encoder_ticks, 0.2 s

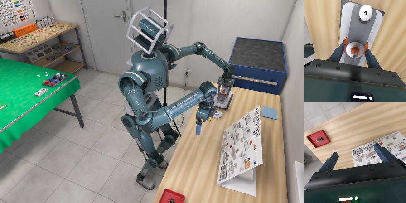R joints 90 44 -64 90 90 -116 46, 487 -252 317, 0 0 -100, 0 100 0, 110. L joints 76 70 -89 94 84 -79 -63, 444 416 84, -1 1 -100, 100 5 -1, 64. Torso joints 410. Base. Camera 669 -992 1037, -42 67 -61, 86 51 -3
3071,2550,1320,3074,3072,730,2571,110,2910,2846,1037,3112,3004,1151,1329,64,410,0,0,2048

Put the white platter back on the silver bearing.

3070,2550,1320,3074,3072,730,2571,110,2925,2847,1049,3130,3008,1124,1344,64,410,0,0,2048
